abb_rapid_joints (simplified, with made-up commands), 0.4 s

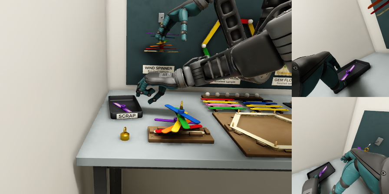R joints 11 -8 -19 136 -31 -110 53, 466 -158 268, 29 26 -92, 67 -74 0, 96, tips 15 -12 123, 21 106 124, 4 106 125, -13 107 122. L joints 60 15 -103 91 -14 -63 114, 551 -95 62, 44 -29 -85, -88 5 -48, 19, tips 15 -23 124, 16 -71 125, 6 -44 74, -10 -40 66. Torso joints 391. Camera 570 639 300, -3 -95 -31, -100 2 3
T_ROB_R: MoveAbsJ [10.9,-7.9,-18.9,136.4,-31.2,-110.1,53.0], v10, fine, tool0;
T_ROB_R: g_MoveTo 96.0;
T_ROB_R: Set_thumb [14.9,-12.0,123.1];
T_ROB_R: Set_index [21.1,105.6,124.2];
T_ROB_R: Set_middle [3.9,106.3,125.3];
T_ROB_R: Set_ring [-12.6,106.7,121.6];
T_ROB_L: MoveAbsJ [60.3,15.5,-103.1,91.1,-13.8,-62.7,114.3], v10, fine, tool0;
T_ROB_L: g_MoveTo 19.3;
T_ROB_L: Set_thumb [15.1,-23.1,124.2];
T_ROB_L: Set_index [15.6,-71.0,125.0];
T_ROB_L: Set_middle [5.8,-43.9,74.4];
T_ROB_L: Set_ring [-10.0,-40.1,66.2];
Set_torso [390.9];

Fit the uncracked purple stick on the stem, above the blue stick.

T_ROB_L: MoveAbsJ [63.9,18.0,-109.2,97.6,-16.0,-63.5,102.8], v80, fine, tool0;
T_ROB_L: g_MoveTo 19.6;
T_ROB_L: Set_thumb [15.2,-22.8,124.3];
T_ROB_L: Set_index [15.4,-71.2,125.0];
T_ROB_L: Set_middle [5.7,-43.9,74.5];
T_ROB_L: Set_ring [-10.0,-40.1,66.3];
